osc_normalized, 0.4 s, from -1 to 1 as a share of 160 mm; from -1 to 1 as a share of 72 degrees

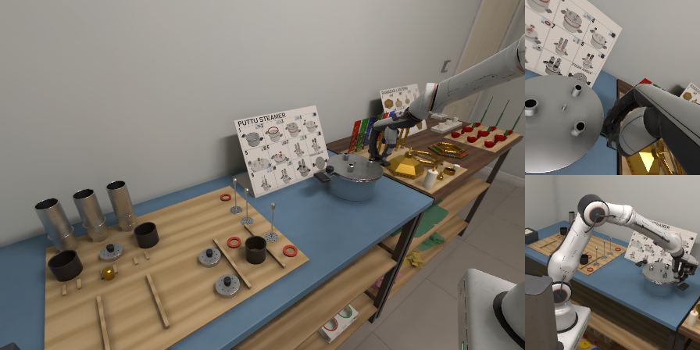R 487 -500 131, 0 0 -100, 78 -63 0, 13, tips 11 49 175, 34 80 176, 9 87 178, -14 60 80, -31 59 72. Base. Camera 383 532 571, 46 -73 -50, -84 -54 2

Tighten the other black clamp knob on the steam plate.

[-0.003, 0.000, -0.001, 0.000, 0.000, 0.000, 0.80, -0.121, -0.225, 0.084, 0.019, 0.083, 0.033, 0.009, 0.133, 0.057, 0.003, -0.007, 0.000, 0.000, 0.000, 0.000, 0.000, 0.000, 0.000]
